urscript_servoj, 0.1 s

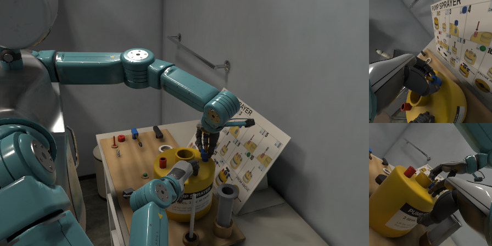R joints 31 44 -58 132 -1 -44 47, 426 -45 151, 44 34 -83, 65 52 55, 70, tips 15 4 124, 24 89 125, 6 89 125. L joints 99 -9 -102 56 80 -113 147, 522 32 196, 0 0 -100, -9 -100 0, 23, tips 17 -28 124, 24 -67 125, 6 -66 125. Torso joints 326. Base. Camera 143 -644 696, 36 81 -47, 92 -39 5
servoj([0.5384, 0.7619, -1.0183, 2.3099, -0.0172, -0.7756, 0.8215]) # right
rq_move(68) # right
set_thumb([0.015, 0.004, 0.124]) # right
set_index([0.024, 0.089, 0.125]) # right
set_middle([0.006, 0.089, 0.125]) # right
servoj([1.7236, -0.1626, -1.7888, 0.9751, 1.3904, -1.9640, 2.5634]) # left
rq_move(195) # left
set_thumb([0.017, -0.028, 0.124]) # left
set_index([0.024, -0.067, 0.125]) # left
set_middle([0.006, -0.066, 0.125]) # left
set_torso([0.326])
set_base([0.000, 0.000, 0.0000])

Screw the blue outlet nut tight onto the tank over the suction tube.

servoj([0.5477, 0.7602, -1.0311, 2.2956, 0.0076, -0.7923, 0.8146]) # right
rq_move(108) # right
set_thumb([0.015, 0.005, 0.124]) # right
set_index([0.024, 0.089, 0.126]) # right
set_middle([0.006, 0.075, 0.125]) # right
servoj([1.7706, -0.0225, -1.8102, 1.3148, 1.2589, -1.8219, 2.3378]) # left
rq_move(233) # left
set_thumb([0.017, -0.047, 0.118]) # left
set_index([0.022, -0.058, 0.122]) # left
set_middle([0.006, -0.057, 0.121]) # left
set_base([0.000, 0.000, 0.0002])
